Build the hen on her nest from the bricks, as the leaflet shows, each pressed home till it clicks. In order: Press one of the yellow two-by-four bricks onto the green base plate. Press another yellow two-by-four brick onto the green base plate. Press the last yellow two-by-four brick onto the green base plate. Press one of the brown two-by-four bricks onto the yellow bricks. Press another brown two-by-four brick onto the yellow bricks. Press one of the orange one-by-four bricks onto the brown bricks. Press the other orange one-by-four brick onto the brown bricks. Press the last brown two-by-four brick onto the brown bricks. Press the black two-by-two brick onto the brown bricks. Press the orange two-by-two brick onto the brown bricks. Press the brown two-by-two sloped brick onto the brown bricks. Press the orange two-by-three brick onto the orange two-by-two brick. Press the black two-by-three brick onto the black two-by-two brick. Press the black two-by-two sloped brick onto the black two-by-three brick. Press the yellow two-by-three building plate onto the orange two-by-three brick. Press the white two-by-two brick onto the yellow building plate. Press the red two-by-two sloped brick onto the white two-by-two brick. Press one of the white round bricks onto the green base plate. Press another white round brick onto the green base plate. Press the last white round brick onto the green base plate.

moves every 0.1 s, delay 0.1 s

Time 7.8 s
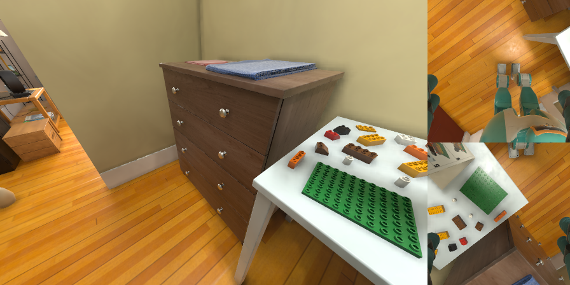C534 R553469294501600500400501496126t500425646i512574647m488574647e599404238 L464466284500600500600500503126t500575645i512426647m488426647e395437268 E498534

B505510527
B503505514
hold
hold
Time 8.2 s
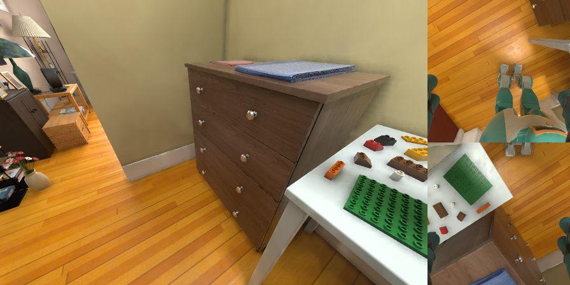C534 R553469294501600500400501496126t500425646i512574647m488574647e601404236 L464466284500600500600500503126t500575645i512426647m488426647e397437270 E498534

hold
hold
hold
hold
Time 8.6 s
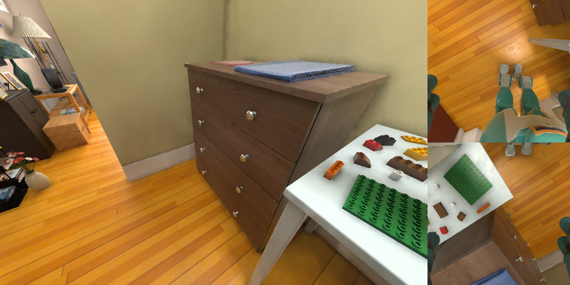C534 R553469294500600500400500496126t500425646i512574647m488574647e600404236 L464466284500600500600500503126t500575645i512426647m488426647e396437270 E498534

hold
hold
E490500
E465499
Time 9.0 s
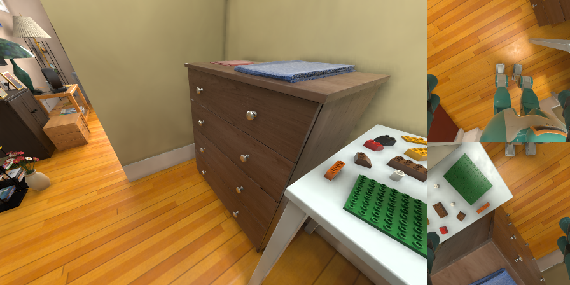C534 R553469294500600500400500496126t500425646i512574647m488574647e600404236 L464466284500600500600500503126t500575645i512426647m488426647e396437270 E498534

E432497
E400496
E380495
E377495
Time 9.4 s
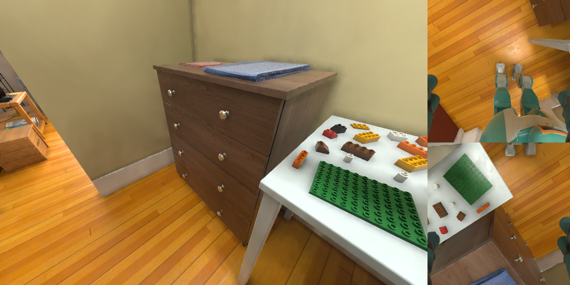C534 R536469304500600500404500473126t500425646i512574647m488574647e595405258 L452466274500600500597500526126t500575645i512426647m488426647e389437246 E485534

E393495
E424496
hold
hold
